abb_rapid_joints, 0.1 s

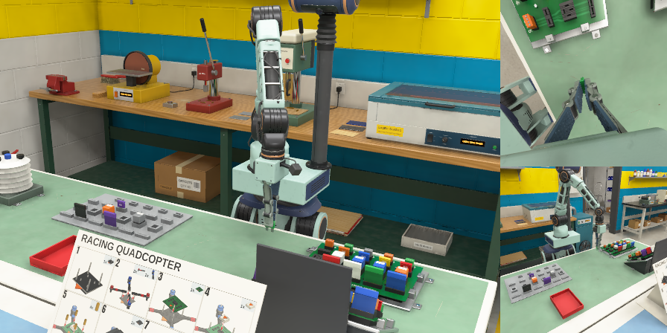R joints -12 13 19 125 -7 43 -56, 355 177 111, 0 -1 -100, 100 2 0, 7. Torso joints 372. Base. Camera 1628 828 744, -83 -47 -32, -50 87 2
MoveAbsJ [-11.5,12.8,19.0,125.4,-6.7,43.0,-55.9], vmax, fine, tool0;
g_MoveTo 7.2;
Set_torso [371.8];
Set_base [0.0,0.0,0.0];

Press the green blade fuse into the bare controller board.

MoveAbsJ [-17.7,15.4,20.9,122.3,-8.0,43.5,-47.3], vmax, fine, tool0;
g_MoveTo 0.0;
Set_base [-0.1,0.0,0.0];
